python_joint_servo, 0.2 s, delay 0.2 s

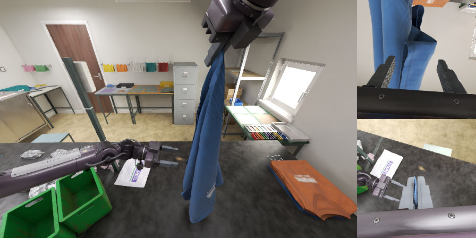R joints 167 29 -113 92 -71 38 -43, 484 -82 794, 63 23 -74, 40 -92 5, 3. L joints 81 57 -99 104 -10 39 68, 495 16 413, 0 -98 -22, 100 0 0, 66. Torso joints 937. Base. Head 0 32. Camera 146 1 830, 85 0 -53, 0 -100 0
right.servo_j([2.920, 0.503, -1.964, 1.605, -1.247, 0.659, -0.759])
right.gripper.move(0.003)
left.servo_j([1.413, 0.986, -1.723, 1.809, -0.166, 0.680, 1.180])
left.gripper.move(0.066)
torso.move(0.937)
base.move(0.000, 0.000, 0.000)
head.move(0.001, 0.560)

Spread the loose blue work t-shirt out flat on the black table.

right.servo_j([2.920, 0.502, -1.965, 1.604, -1.248, 0.661, -0.762])
right.gripper.move(0.000)
left.servo_j([1.332, 0.926, -1.694, 1.814, -0.089, 0.572, 1.193])
left.gripper.move(0.070)
head.move(0.001, 0.562)
